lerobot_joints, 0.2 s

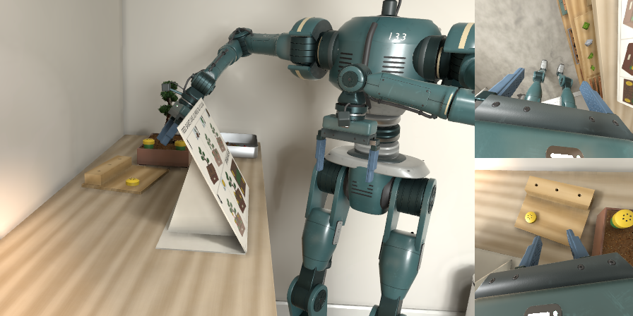R joints 85 111 -112 123 40 -47 71, 328 -541 981, 49 -32 -81, -57 -82 -2, 50. L joints 72 27 -80 116 -103 98 -94, 360 59 1020, 0 0 -100, 0 -100 0, 110. Torso joints 496. Base. Camera 1340 447 1317, -79 -55 -26, -58 81 5
{"right_j1.pos": 84.9, "right_j2.pos": 111.0, "right_j3.pos": -111.9, "right_j4.pos": 123.3, "right_j5.pos": 39.8, "right_j6.pos": -47.3, "right_j7.pos": 70.6, "right_grip.pos": 45, "left_j1.pos": 72.4, "left_j2.pos": 27.4, "left_j3.pos": -79.9, "left_j4.pos": 116.1, "left_j5.pos": -103.3, "left_j6.pos": 98.4, "left_j7.pos": -93.7, "left_grip.pos": 100, "t1.pos": 496.2, "forward.pos": 0.0, "left.pos": 0.0, "turn_left.pos": 0.0}

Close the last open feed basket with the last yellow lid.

{"right_j1.pos": 83.8, "right_j2.pos": 102.0, "right_j3.pos": -113.1, "right_j4.pos": 115.6, "right_j5.pos": 39.7, "right_j6.pos": -40.8, "right_j7.pos": 68.4, "right_grip.pos": 45, "left_j1.pos": 72.3, "left_j2.pos": 27.4, "left_j3.pos": -79.9, "left_j4.pos": 116.1, "left_j5.pos": -103.4, "left_j6.pos": 98.3, "left_j7.pos": -93.7, "left_grip.pos": 100, "t1.pos": 496.2, "forward.pos": 0.0, "left.pos": 0.0, "turn_left.pos": 0.0}
